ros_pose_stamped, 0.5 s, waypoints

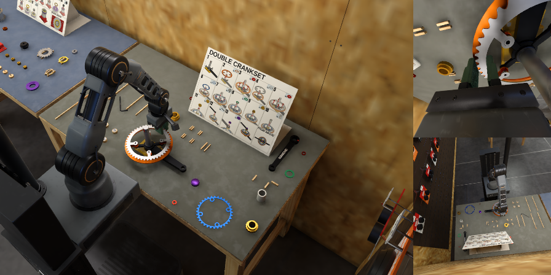R 452 23 66, 1 0 -100, -100 4 -1, 19. Base. Camera -281 -723 1273, 51 36 -78, 58 -82 0
pose: {position: {x: 0.4525, y: 0.0229, z: 0.0658}, orientation: {x: -0.692, y: 0.722, z: -0.002, w: 0.001}}
gripper: {position: 0.0195}
base: {forward: 0.0000, left: 0.0000, turn_left: 0.000}

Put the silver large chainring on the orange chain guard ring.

pose: {position: {x: 0.4524, y: 0.0229, z: 0.0596}, orientation: {x: -0.692, y: 0.722, z: -0.002, w: 0.001}}
gripper: {position: 0.0002}
base: {forward: 0.0001, left: 0.0000, turn_left: 0.000}
